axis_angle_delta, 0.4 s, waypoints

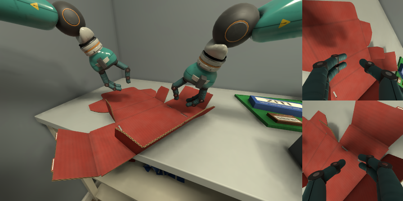R 541 -123 888, 40 18 -90, -21 -94 -28, 30, tips 0 -26 145, 12 21 147, -12 22 148. L 611 122 927, 35 -40 -85, 18 -86 47, 30, tips 0 25 145, 12 -22 148, -12 -22 148. Base. Head 0 28. Camera 199 0 1063, 88 0 -47, 0 -100 0

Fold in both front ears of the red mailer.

right position: -1.1 -2.5 4.7; rotation: 0.06 0.42 -0.90 14.4; gripper: 3.8; thumb: 0.0 -0.2 0.0; index: 0.0 0.4 -0.1; middle: 0.0 0.4 -0.1
left position: -12.6 -3.5 2.9; rotation: 0.52 0.05 0.85 27.2; gripper: 3.7; thumb: 0.0 0.2 0.1; index: 0.0 -0.4 -0.1; middle: 0.0 -0.4 -0.1
base: 0.0 0.0 0.0
